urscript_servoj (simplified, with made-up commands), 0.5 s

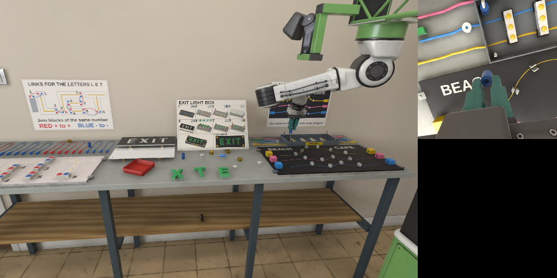R joints -68 71 97 115 -61 -84 -44, 743 47 133, 21 0 -98, -7 -100 -1, 15. Torso joints 547. Base. Camera -457 678 537, 93 -11 -36, -11 -99 2
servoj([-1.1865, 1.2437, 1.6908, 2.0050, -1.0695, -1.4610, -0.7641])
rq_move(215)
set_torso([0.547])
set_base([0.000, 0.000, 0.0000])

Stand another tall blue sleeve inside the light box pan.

rq_move(255)
set_base([0.000, -0.140, 0.0001])
